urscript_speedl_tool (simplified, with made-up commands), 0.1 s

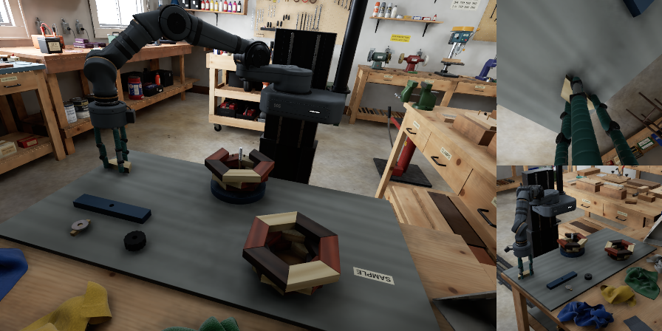R -394 426 755, 0 100 0, -33 0 -94, 52. Base. Camera 459, 4 47 88, 100 -8 0

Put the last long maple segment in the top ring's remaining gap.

speedl(in_tool([0.117, -0.082, -0.124, 0.00, -0.01, 0.95]), a=5)
rq_move(170)
set_base([0.000, 0.000, 0.00])
